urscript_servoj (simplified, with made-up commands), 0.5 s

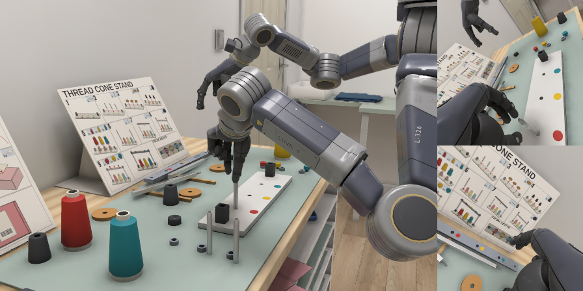R joints 19 74 -65 84 37 -93 57, 593 -73 189, 0 0 -100, 99 -12 0, 96, tips 15 -12 123, 23 106 124, 6 106 125, -10 40 66, -21 39 60. L joints 79 39 -68 109 76 -84 -42, 424 214 108, 11 -16 -98, -54 82 -20, 20, tips 15 -30 125, 24 -64 125, 6 -64 126, -10 -40 66, -21 -39 60. Torso joints 571. Base. Camera 117 961 372, 40 -88 -25, -91 -42 0
right: servoj([0.3309, 1.2902, -1.1418, 1.4707, 0.6466, -1.6252, 1.0007])
right: rq_move(0)
right: set_thumb([0.015, -0.012, 0.123])
right: set_index([0.023, 0.106, 0.124])
right: set_middle([0.006, 0.106, 0.125])
right: set_ring([-0.010, 0.040, 0.066])
right: set_little([-0.021, 0.039, 0.060])
left: servoj([1.3743, 0.6801, -1.1904, 1.9109, 1.3339, -1.4621, -0.7400])
left: rq_move(203)
left: set_thumb([0.015, -0.030, 0.125])
left: set_index([0.024, -0.064, 0.125])
left: set_middle([0.006, -0.064, 0.126])
left: set_ring([-0.010, -0.040, 0.066])
left: set_little([-0.021, -0.039, 0.060])
set_torso([0.571])
set_base([0.000, 0.000, 0.0000])

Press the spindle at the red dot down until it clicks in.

right: servoj([0.3278, 1.2907, -1.1425, 1.4626, 0.6464, -1.6214, 0.9985])
right: set_little([-0.021, 0.040, 0.061])
left: servoj([1.4221, 0.6299, -1.2445, 1.8709, 1.3177, -1.4357, -0.8195])
left: rq_move(202)
left: set_ring([-0.010, -0.040, 0.065])
set_base([0.000, 0.000, -0.0001])
